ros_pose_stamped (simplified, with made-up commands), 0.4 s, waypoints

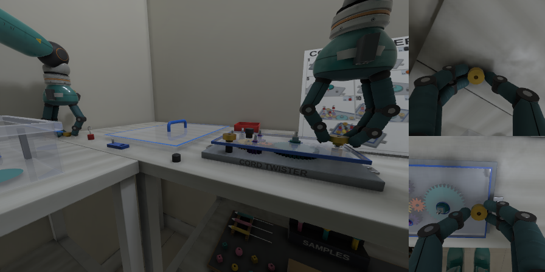R 483 -39 56, 1 -1 -100, 8 -100 1, 20, tips 0 -18 146, 12 18 147, -12 20 147. L 378 671 17, 0 0 -100, 56 -83 0, 24, tips 0 21 145, 12 -21 146, -12 -20 146. Base. Head 28 12. Camera 169 44 103, 86 46 -21, 47 -88 0
right_pose: {position: {x: 0.4833, y: -0.0394, z: 0.0556}, orientation: {x: 0.999, y: 0.041, z: 0.003, w: 0.003}}
right_gripper: {position: 0.0199}
right_thumb: {thumb_x: 0.0000, thumb_y: -0.0180, thumb_z: 0.1459}
right_index: {index_x: 0.0115, index_y: 0.0184, index_z: 0.1470}
right_middle: {middle_x: -0.0115, middle_y: 0.0195, middle_z: 0.1474}
left_pose: {position: {x: 0.3780, y: 0.6715, z: 0.0167}, orientation: {x: -0.957, y: -0.291, z: 0.000, w: 0.001}}
left_gripper: {position: 0.0238}
left_thumb: {thumb_x: 0.0000, thumb_y: 0.0207, thumb_z: 0.1454}
left_index: {index_x: 0.0115, index_y: -0.0209, index_z: 0.1463}
left_middle: {middle_x: -0.0115, middle_y: -0.0196, middle_z: 0.1465}
base: {forward: 0.0000, left: 0.0000, turn_left: 0.000}
head: {pan: 0.489, tilt: 0.208}

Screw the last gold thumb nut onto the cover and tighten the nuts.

right_pose: {position: {x: 0.4824, y: -0.0408, z: 0.0546}, orientation: {x: 0.910, y: 0.414, z: 0.003, w: 0.006}}
right_gripper: {position: 0.0257}
right_thumb: {thumb_x: 0.0000, thumb_y: -0.0229, thumb_z: 0.1459}
right_index: {index_x: 0.0115, index_y: 0.0205, index_z: 0.1469}
right_middle: {middle_x: -0.0115, middle_y: 0.0214, middle_z: 0.1463}
left_pose: {position: {x: 0.3781, y: 0.6718, z: 0.0166}, orientation: {x: -0.957, y: -0.291, z: 0.000, w: 0.001}}
left_gripper: {position: 0.0044}
left_thumb: {thumb_x: 0.0000, thumb_y: 0.0182, thumb_z: 0.1455}
left_index: {index_x: 0.0115, index_y: -0.0137, index_z: 0.1464}
left_middle: {middle_x: -0.0115, middle_y: -0.0187, middle_z: 0.1468}
base: {forward: 0.0001, left: -0.0002, turn_left: 0.000}
